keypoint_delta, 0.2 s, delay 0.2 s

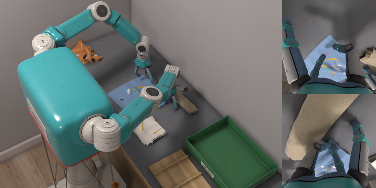R 169 1471 1229, -3 100 2, -83 -1 -56, 0, tips 0 -4 123, 75 0 122, 0 4 123, -78 0 121. L 36 1438 1390, 1 100 0, 83 -1 55, 30, tips 0 21 123, 96 0 108, 0 -22 123, -97 0 108. Base. Camera 1484, 1 76 65, 100 -2 0

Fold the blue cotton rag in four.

R502495500500501500500501500t500509495i500500500m500486492r500500500 L501501501504500502496500497t500500501i500500500m500500500r500500500 B500500500
